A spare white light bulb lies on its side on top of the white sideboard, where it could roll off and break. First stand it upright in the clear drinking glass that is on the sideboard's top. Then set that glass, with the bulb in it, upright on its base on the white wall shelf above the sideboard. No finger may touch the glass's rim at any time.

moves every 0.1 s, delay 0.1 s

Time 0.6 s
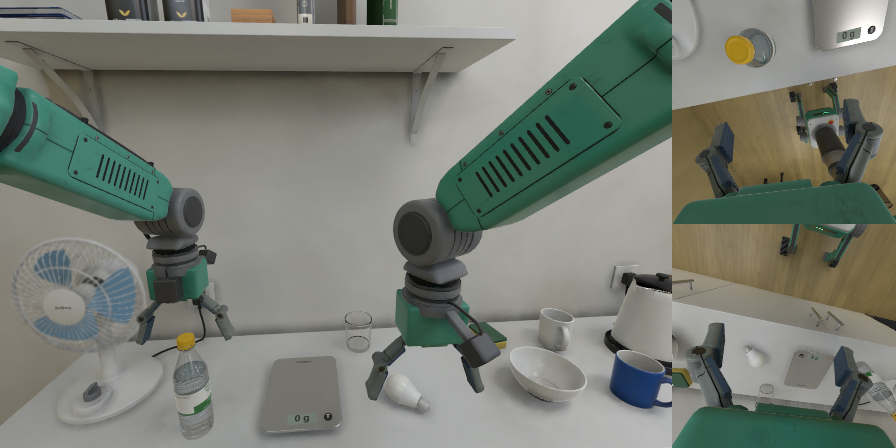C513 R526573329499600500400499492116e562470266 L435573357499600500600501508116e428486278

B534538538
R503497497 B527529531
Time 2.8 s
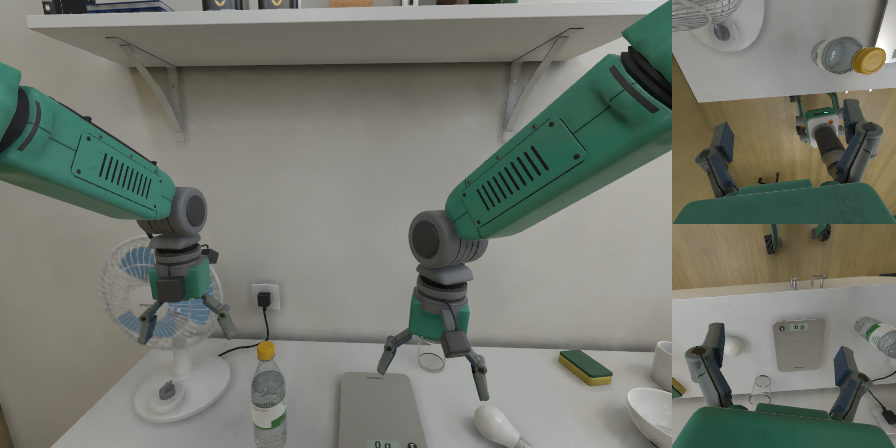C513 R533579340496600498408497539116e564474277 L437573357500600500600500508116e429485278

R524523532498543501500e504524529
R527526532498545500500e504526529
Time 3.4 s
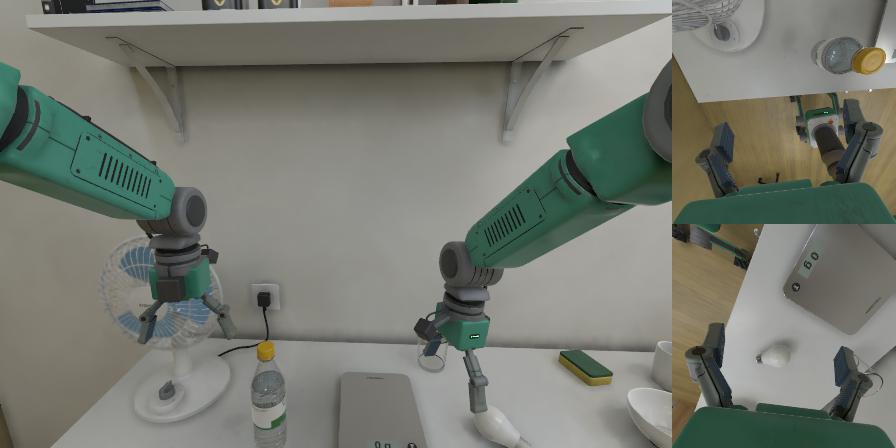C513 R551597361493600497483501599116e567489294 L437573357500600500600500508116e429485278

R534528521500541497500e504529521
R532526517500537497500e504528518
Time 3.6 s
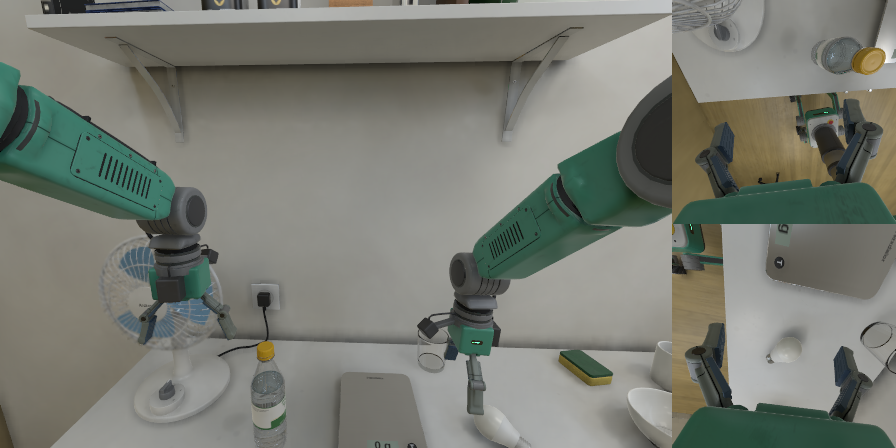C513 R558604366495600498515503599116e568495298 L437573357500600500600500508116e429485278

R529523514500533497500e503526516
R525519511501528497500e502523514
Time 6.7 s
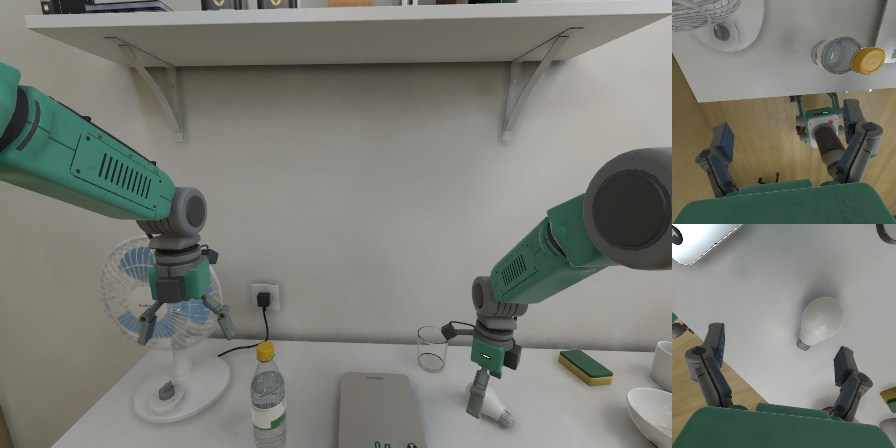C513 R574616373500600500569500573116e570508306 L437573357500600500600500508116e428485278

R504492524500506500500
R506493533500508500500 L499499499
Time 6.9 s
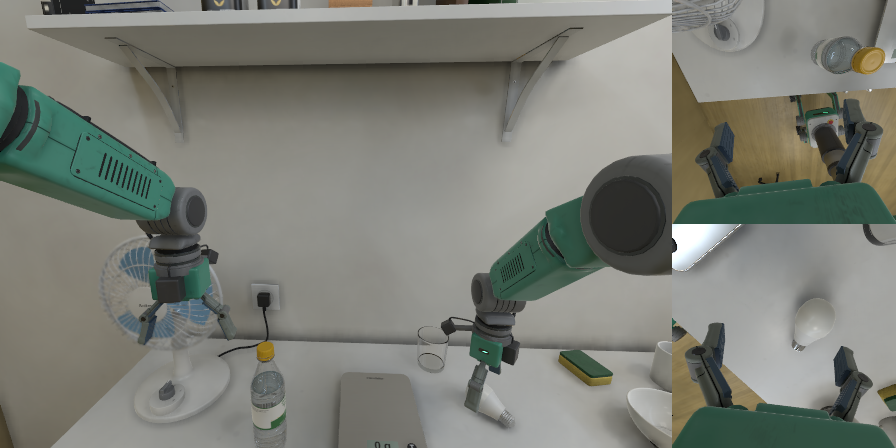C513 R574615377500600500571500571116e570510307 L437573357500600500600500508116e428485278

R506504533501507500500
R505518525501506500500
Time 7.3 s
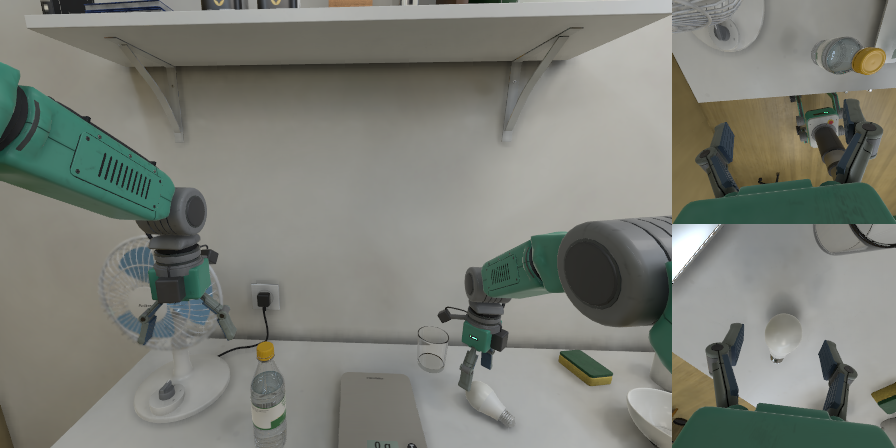C513 R577620390500600500577500563088e571524313 L437573357500600500600500508116e428485278

R499527499
R499517498
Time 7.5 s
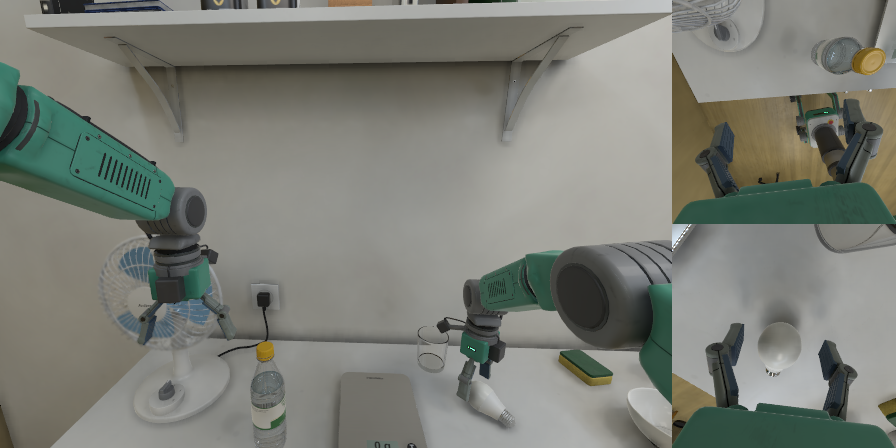C513 R577627390500600500578500563088e571531314 L437573356500600500600500508116e428485278

R499507498
hold
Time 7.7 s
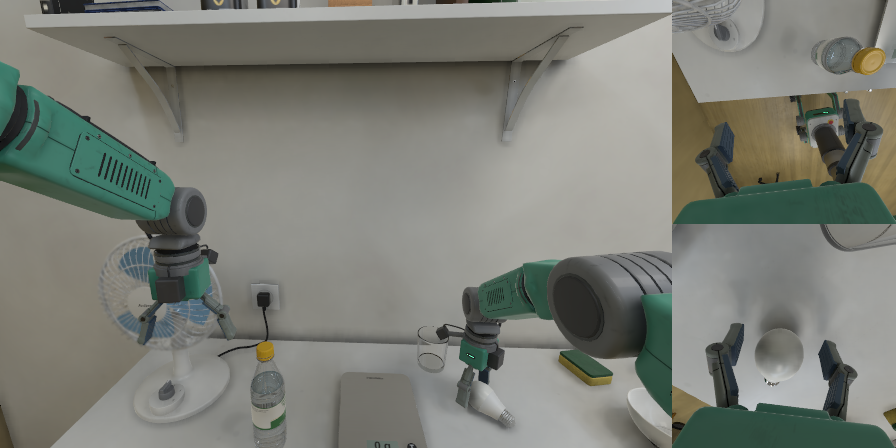C513 R577631390500600500577500563088e571534315 L437573356500600500600500508116e428485278

hold
hold
R499498499500500500460
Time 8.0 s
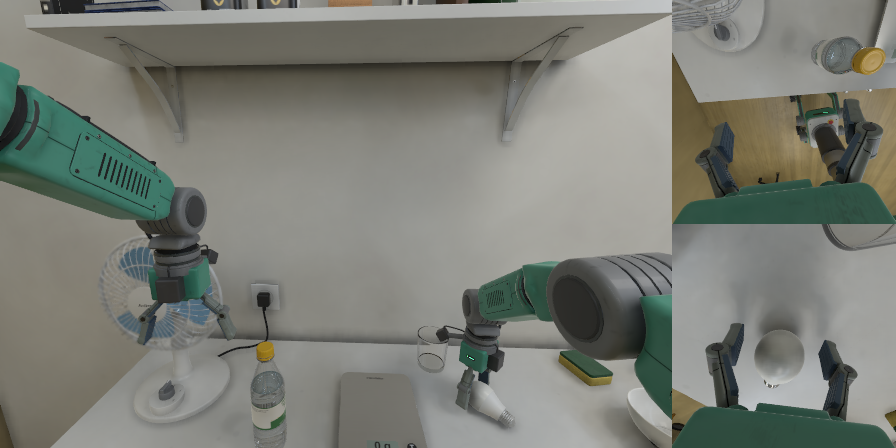C513 R577631390500600501577500563088e571535315 L437573356500600500600500508116e428485278

R499498499500500500460
R500498498500500500460
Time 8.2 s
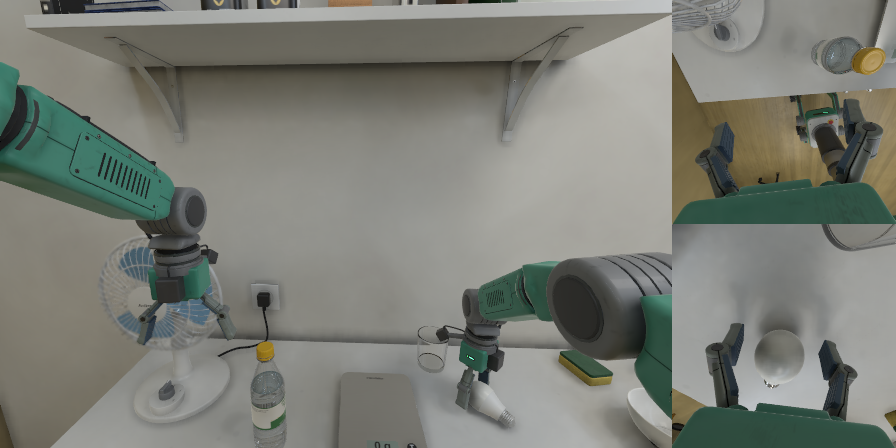C513 R577631390500600500577500563088e571535315 L437573356500600500600500508116e428485278

hold
hold
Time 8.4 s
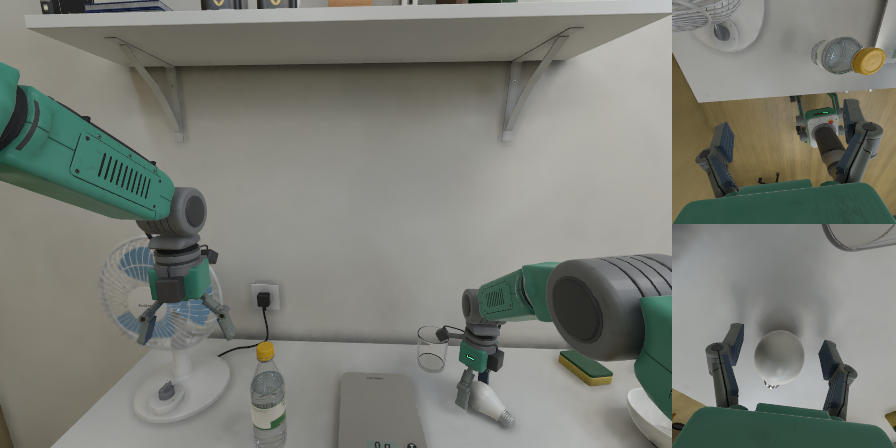C513 R577631390500600500577500563088e571535315 L437573356500600500600500508116e428485278

hold
hold
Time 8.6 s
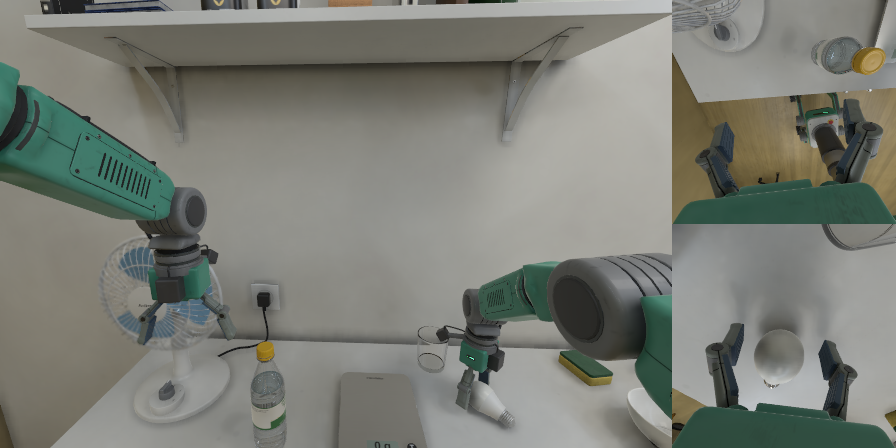C513 R577631390500600500577500563088e571535315 L437573356500600500600500508116e428485278

R499498499500500500475
hold
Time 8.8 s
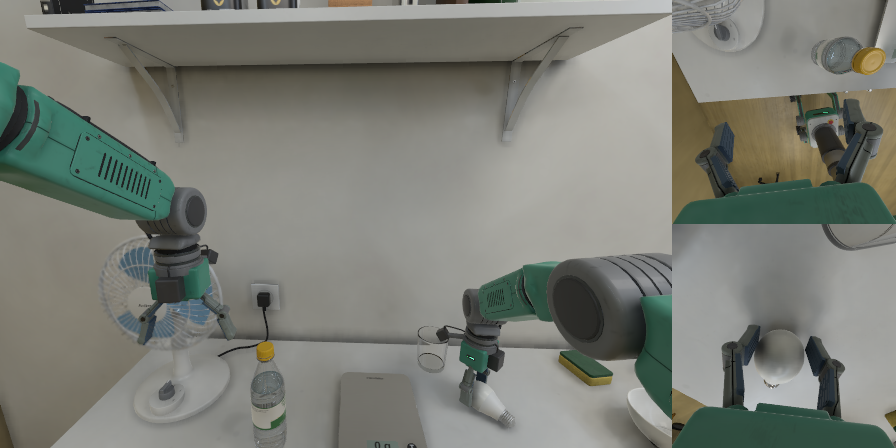C513 R577631390500600500577500563051e571535315 L437573356500600500600500508116e428485278

hold
R499498498500500500493
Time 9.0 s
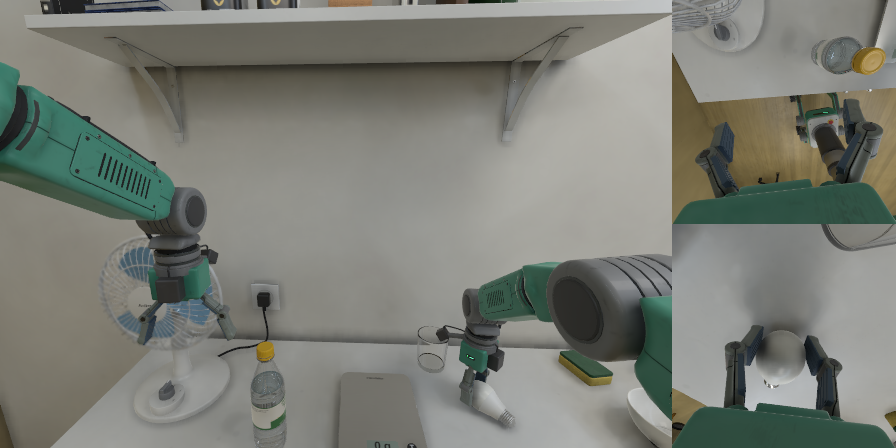C513 R577631390500600500577500563051e571535315 L437573356500600500600500508116e428485278

hold
R499495498
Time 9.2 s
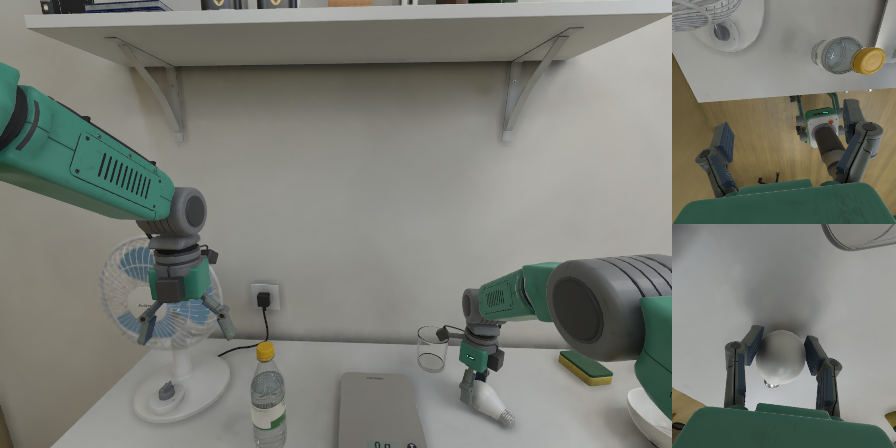C513 R577631390500600500577500563051e571535315 L437573356500600500600500508116e428485278

R499490498
R500480499
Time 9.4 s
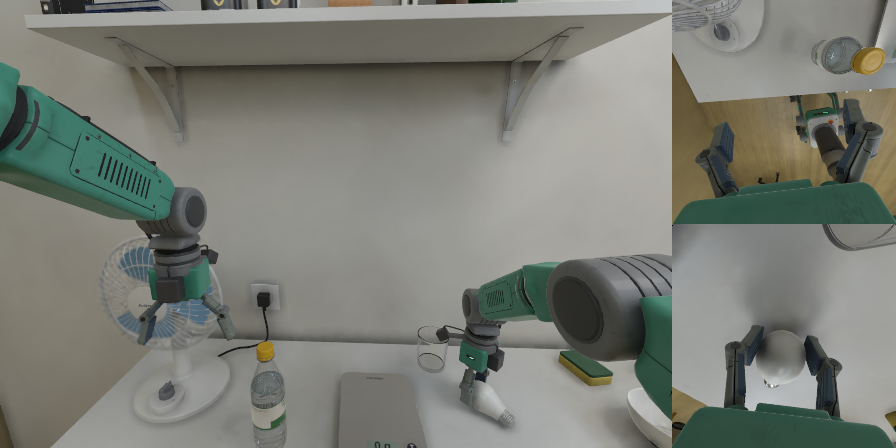C513 R577631390500600500577500563051e571535315 L437573356500600500600500508116e428485278

R500470498
R499462498
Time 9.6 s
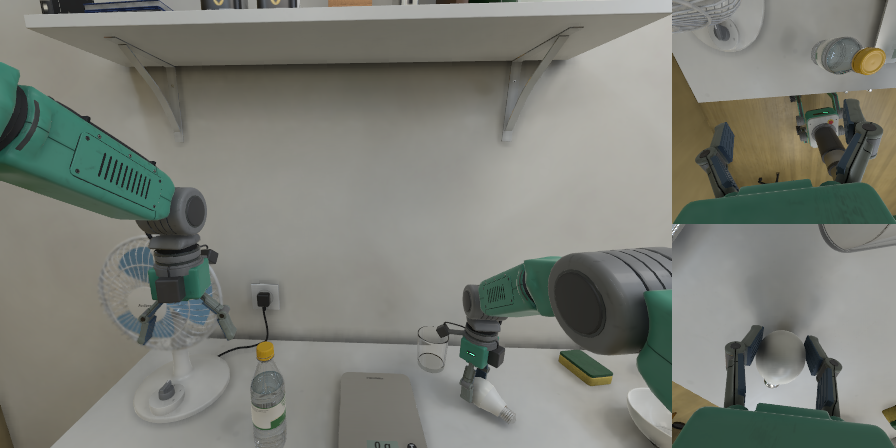C513 R577627390499600500577500563051e571532314 L437573356500600500600500508116e428485278

R499460498
R499466499
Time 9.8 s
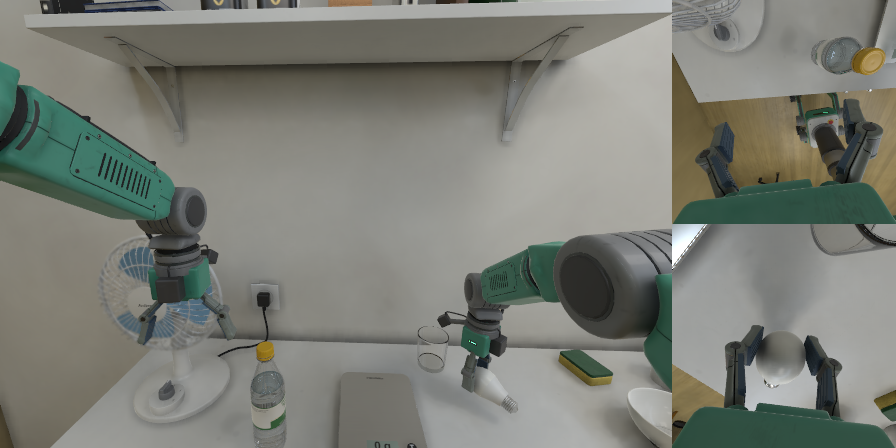C513 R577620390499600500577500563051e571527313 L437573356500600500600500508116e428485278

R500477499
R500487498
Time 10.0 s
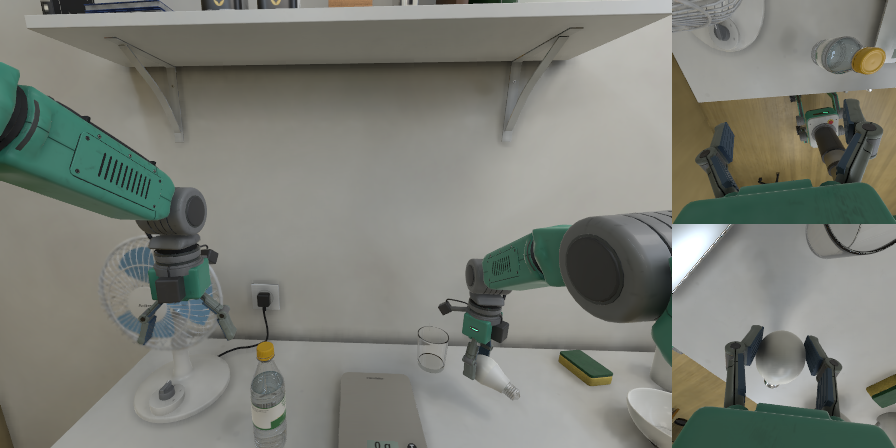C513 R577611390499600500577500563051e571522312 L437573356500600500600500508116e428485278

hold
hold
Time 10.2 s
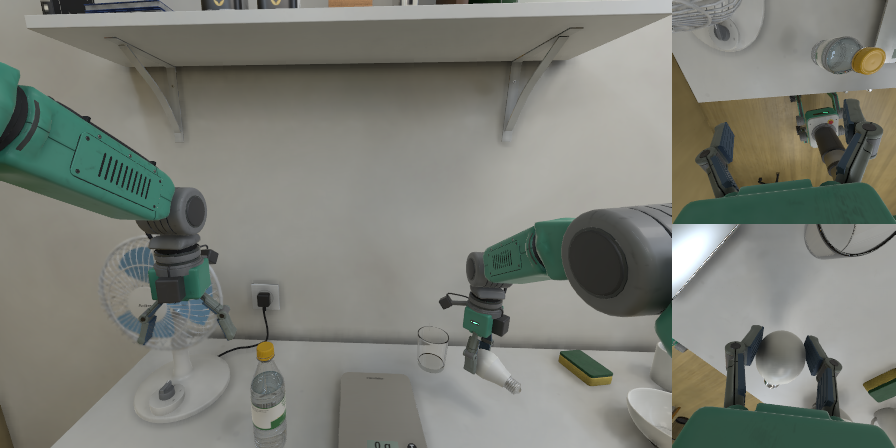C513 R577610390499600500577500563051e571521312 L437573356500600500600500508116e428485278

hold
R499498499
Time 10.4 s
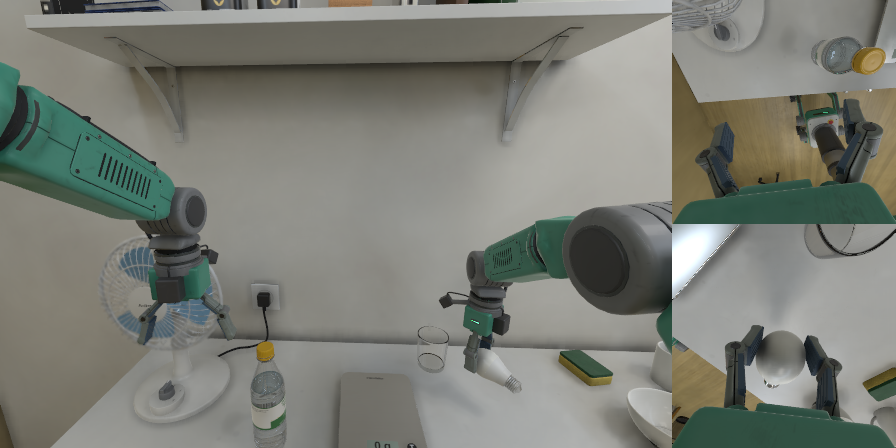C513 R577610390499600500577500563051e571521311 L437573356500600500600500508116e428485278

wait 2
R499491499
R498483500502501500500
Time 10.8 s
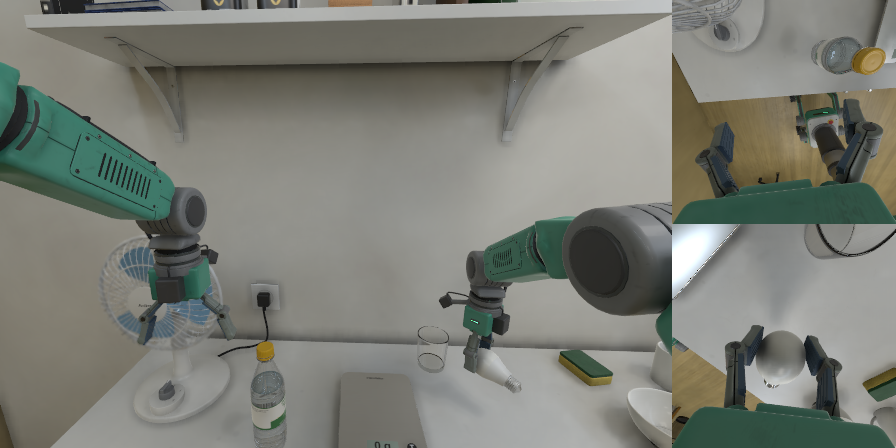C513 R577610390499600500577500563051e571521312 L437573356500600500600500508116e428485278

R497472504506501504500
R494465508510501508500e515480492
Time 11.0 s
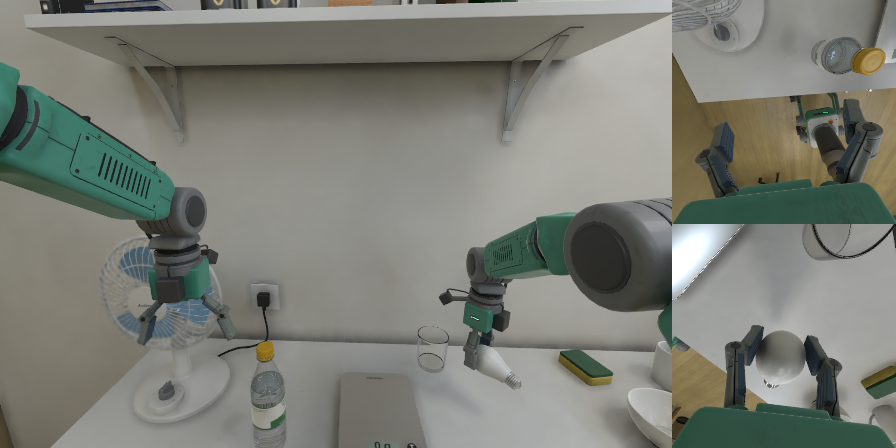C513 R577607391499600501578500563051e571519311 L437573356500600500600500508116e428485278

R492467515516502512500
R490475520520503516500
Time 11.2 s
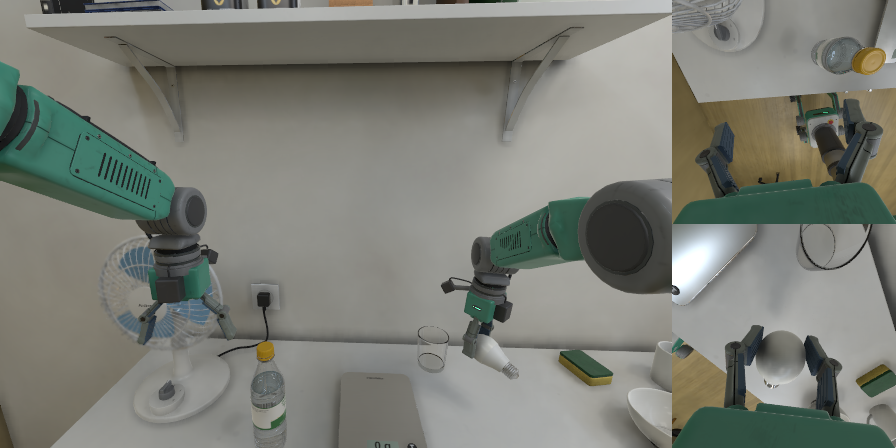C513 R575598393492599511578500562051e576510307 L437573356500600500600500508116e428485278

R489481522523503518500
R489484523524503518500
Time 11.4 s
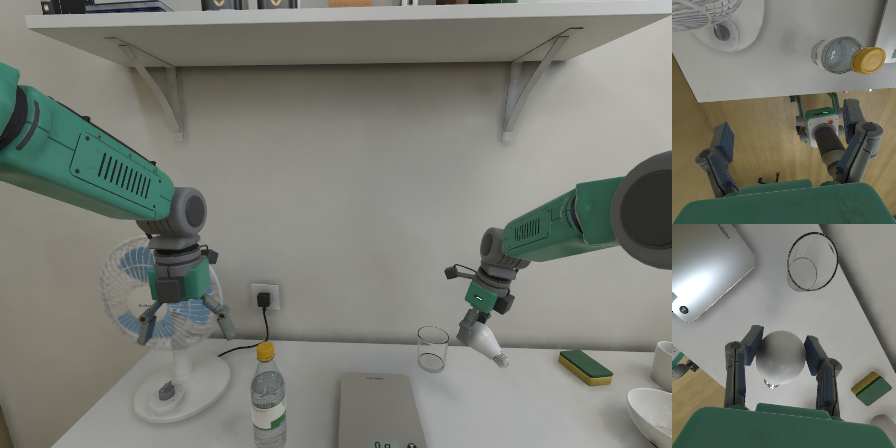C513 R574595397483596522580500561051e579509306 L437573357500600500600500508116e428485278

R489484523524503518500
R489484523525503517500
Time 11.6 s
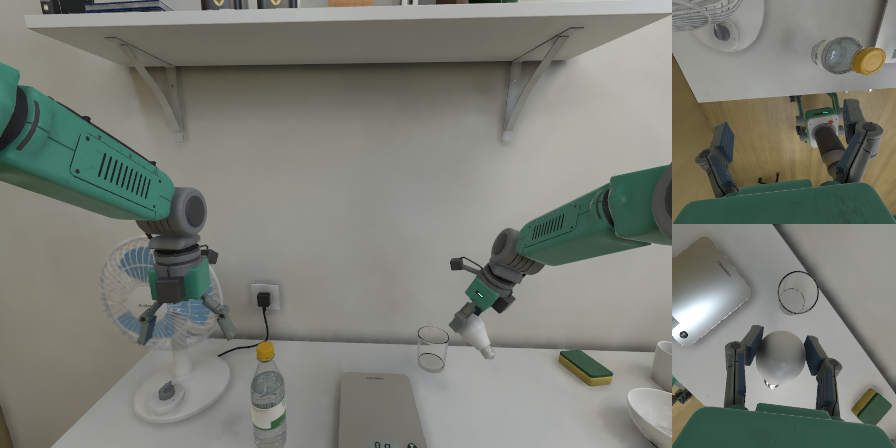C513 R571592402472588539581500559051e586506304 L437573357500600500600500508116e428485278

R488484523525503517500
R488484522524503517500
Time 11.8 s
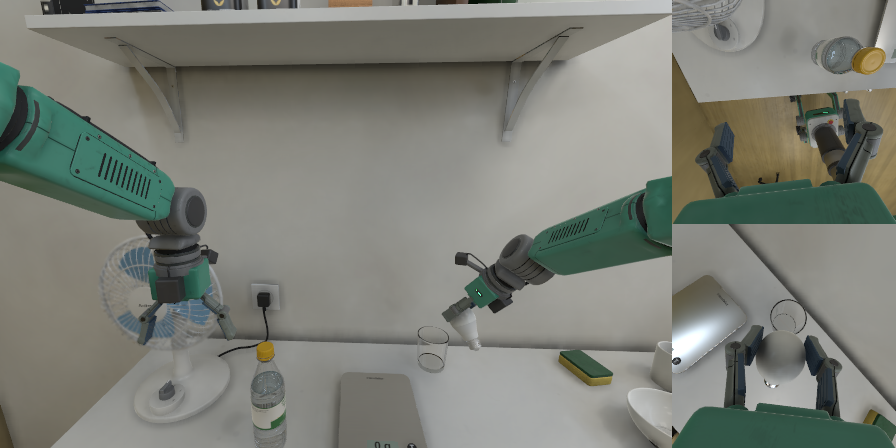C513 R569588407463575554582500557051e596508302 L437573357500600500600500508116e428485278

R491484520523502515500
R492486518521502513500
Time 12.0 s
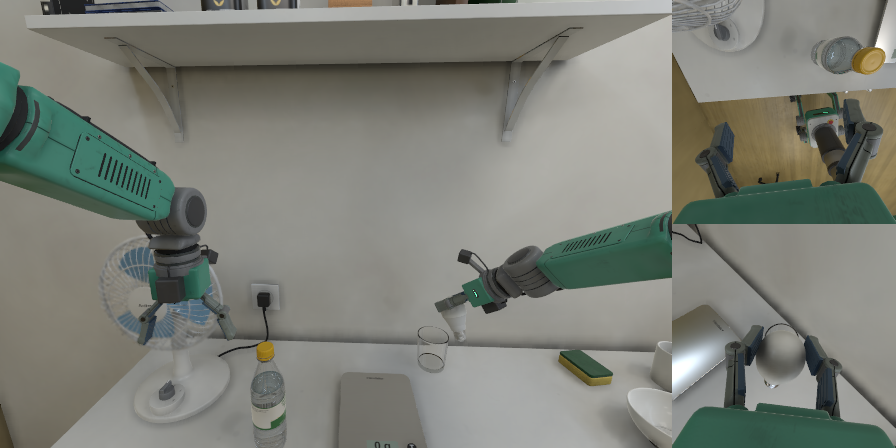C513 R566585412456560567583500555051e606514301 L437573357500600500600500508116e428485278

R493489516519502512500
R494494514517502511500
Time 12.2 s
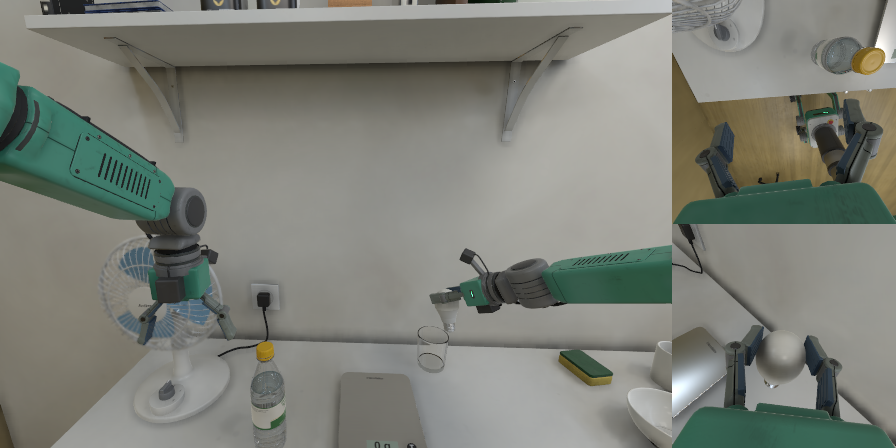C513 R564583417452545575584500554051e615525301 L437573357500600500600500508116e428485278

R495498512516502509500
R498503509513502507500
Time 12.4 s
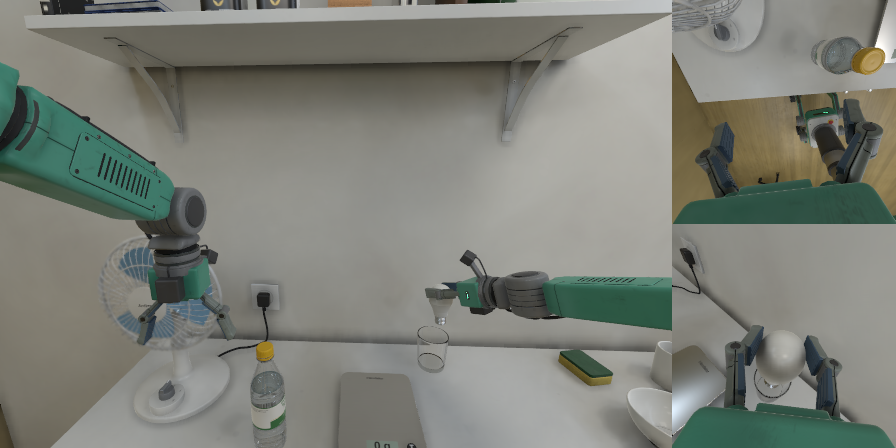C513 R562581420450532580585500553051e620539300 L437573357500600500600500508116e428485278

R501509505508502504500
R501510501503501502500
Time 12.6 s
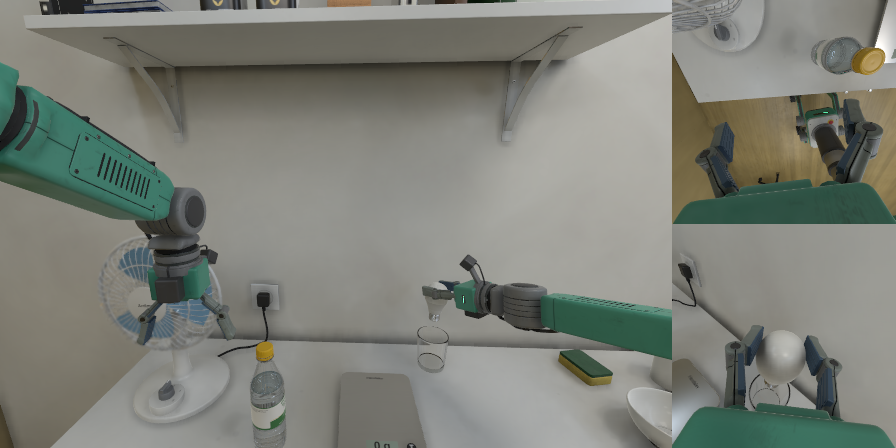C513 R562582422449521584586500552051e622551300 L437573357500600500600500508116e428485278

R499505499
hold
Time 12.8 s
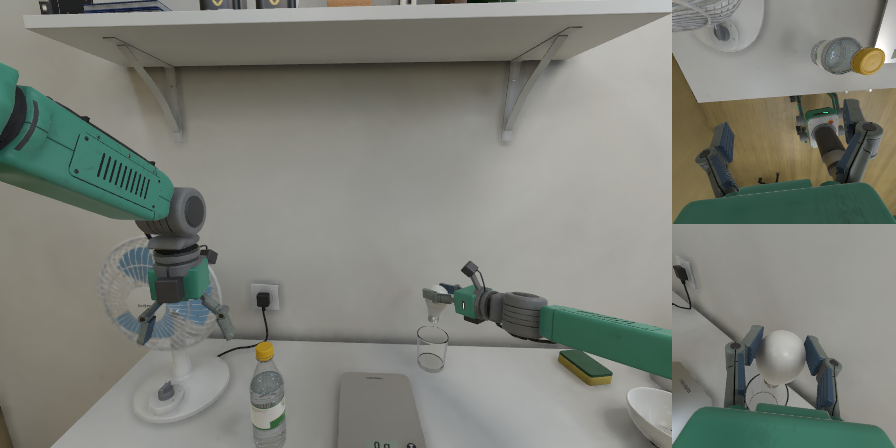C513 R562585423450518585586500551051e622557299 L437573356500600500600500508116e428485278

hold
hold
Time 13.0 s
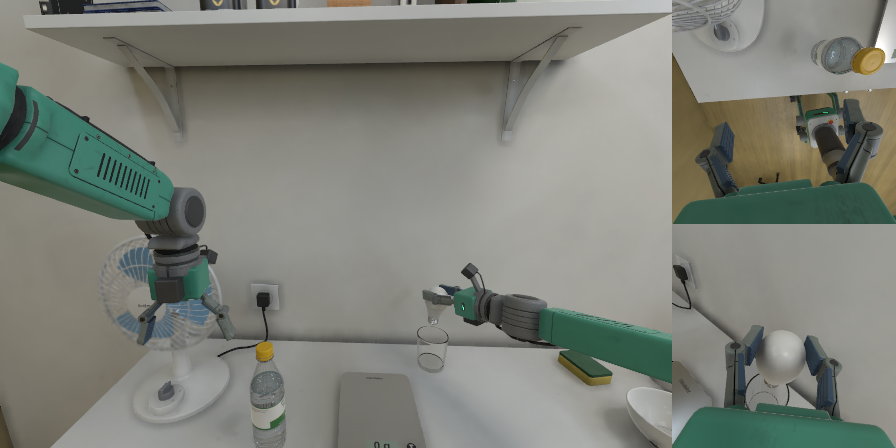C513 R562585423450518585586500551051e622558300 L437573357500600500600500508116e428485278

hold
hold
R498498498
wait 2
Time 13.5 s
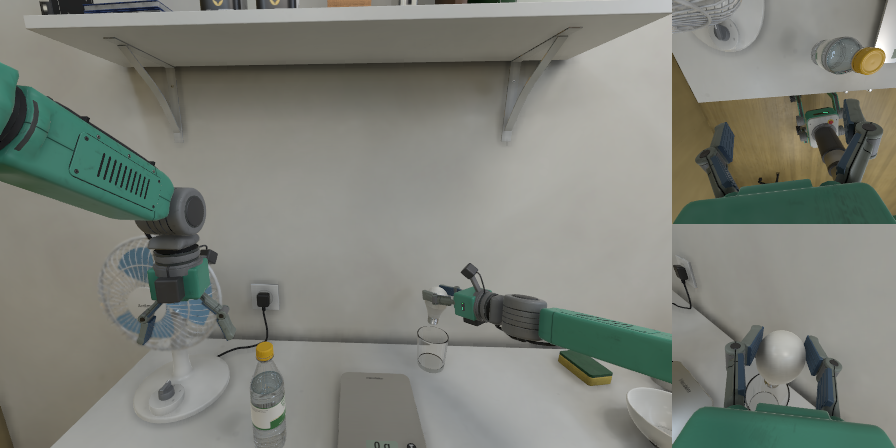C513 R562585423450518585586500551051e622558300 L437573357500600500600500508116e428485278

hold
R500503497
R500510496
